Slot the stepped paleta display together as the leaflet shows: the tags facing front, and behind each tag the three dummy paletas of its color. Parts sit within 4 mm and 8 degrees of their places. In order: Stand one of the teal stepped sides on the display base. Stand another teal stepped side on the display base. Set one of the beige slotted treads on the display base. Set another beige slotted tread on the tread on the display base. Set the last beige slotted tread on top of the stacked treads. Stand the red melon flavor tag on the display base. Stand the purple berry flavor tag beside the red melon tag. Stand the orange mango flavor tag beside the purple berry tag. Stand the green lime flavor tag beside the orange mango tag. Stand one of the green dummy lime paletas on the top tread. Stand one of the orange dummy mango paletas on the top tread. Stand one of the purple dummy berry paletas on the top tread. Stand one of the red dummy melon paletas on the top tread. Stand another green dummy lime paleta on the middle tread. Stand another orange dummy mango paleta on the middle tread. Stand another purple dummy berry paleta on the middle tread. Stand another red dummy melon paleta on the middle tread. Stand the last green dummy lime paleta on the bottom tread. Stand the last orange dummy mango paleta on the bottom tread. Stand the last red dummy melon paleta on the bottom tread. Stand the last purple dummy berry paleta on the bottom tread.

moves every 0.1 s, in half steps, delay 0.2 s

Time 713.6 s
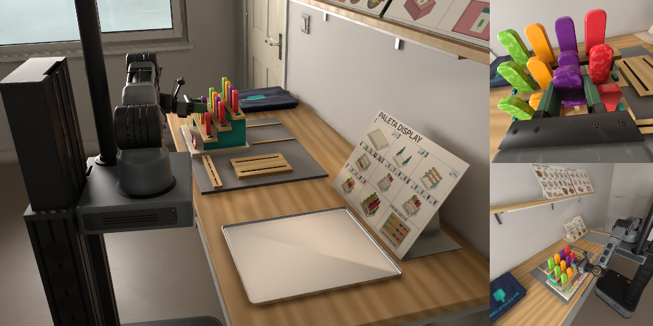C526 R462648671595516525525501403039e424590591

R500508500
R500508500
R500510498
R500510498500500500500
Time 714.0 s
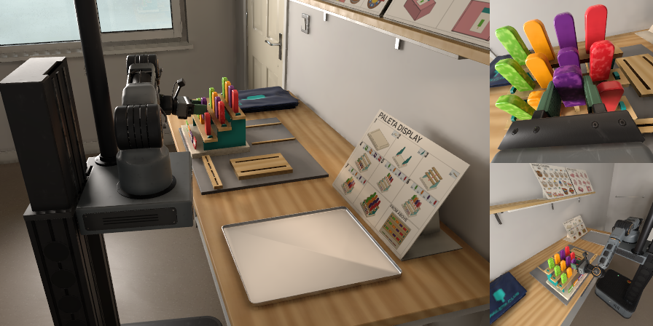C526 R462649671595516525526501403039e424591591

R500508498
hold
hold
hold
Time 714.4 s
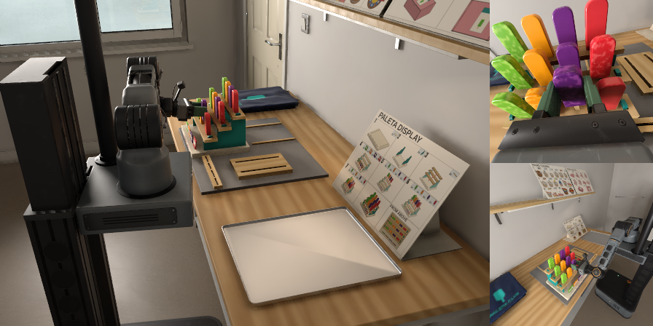C526 R461651671595516526526501403039e424593591

R500512500
R500524500
R500530500
R500530498
R500524498
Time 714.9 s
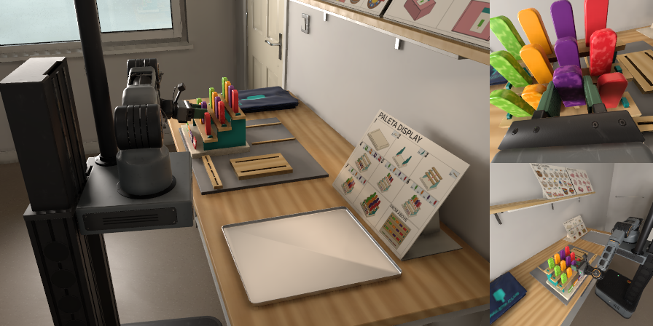C526 R461654671595516525526501403039e424595592

R502516500500500500510
R502508500500500500509
hold
hold
